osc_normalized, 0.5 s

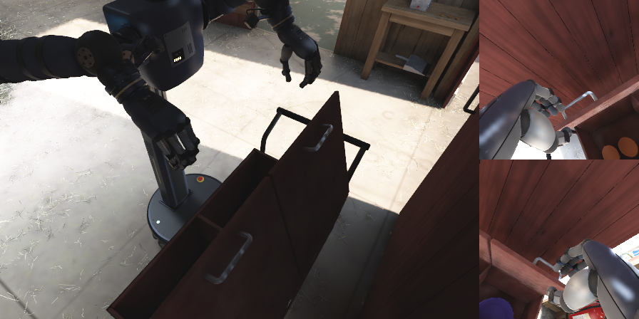R 512 -420 1418, 17 0 -99, 99 1 17, 28, tips 16 26 124, 21 68 125, 4 70 125, -12 72 122, -28 74 109. L 566 -33 1393, 4 0 -100, -100 0 -4, 28, tips 16 -26 123, 21 -68 125, 4 -70 125, -12 -72 122, -28 -74 109. Camera 839 -697 1858, -38 55 -74, 82 57 0

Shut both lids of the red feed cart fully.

[0.596, -0.160, -0.366, -0.009, -0.118, 0.004, 0.30, 0.000, 0.000, 0.000, 0.000, 0.000, 0.000, 0.000, 0.000, 0.000, 0.000, 0.000, 0.000, 0.000, 0.000, 0.000, 0.454, 0.032, -0.263, 0.001, -0.036, 0.001, 0.30, 0.000, 0.000, 0.000, 0.000, 0.000, 0.000, 0.000, 0.000, 0.000, 0.000, 0.000, 0.000, 0.000, 0.000, 0.000]
